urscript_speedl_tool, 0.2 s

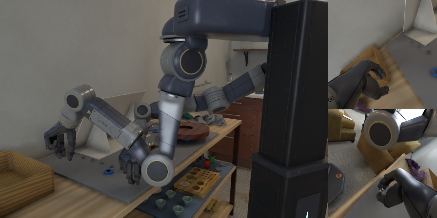R -90 405 759, 0 100 0, -24 0 -97, 13, tips 15 32 124, 24 59 125, 6 61 125, -10 40 60, -21 40 55. L -326 317 754, 1 100 0, 85 -1 -53, 25, tips 14 -26 125, 23 -67 126, 7 -67 126, -9 -40 66, -21 -39 59. Base. Camera 455, 0 20 98, 100 -1 0

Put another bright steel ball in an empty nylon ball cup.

speedl(in_tool([0.016, -0.195, -0.122, 0.02, 0.01, 0.94]), a=5) # right
rq_move(255) # right
set_thumb([0.000, 0.000, 0.000]) # right
set_index([0.000, 0.000, 0.000]) # right
set_middle([0.000, 0.000, 0.000]) # right
set_ring([0.000, 0.002, -0.008]) # right
set_little([-0.001, -0.002, -0.007]) # right
speedl(in_tool([0.000, 0.000, 0.000, 0.00, 0.00, 0.00]), a=5) # left
rq_move(188) # left
set_thumb([0.000, 0.000, 0.000]) # left
set_index([0.000, 0.000, 0.000]) # left
set_middle([0.000, 0.000, 0.000]) # left
set_ring([0.000, 0.000, 0.000]) # left
set_little([0.000, 0.000, 0.000]) # left
set_base([0.000, 0.000, 0.00])
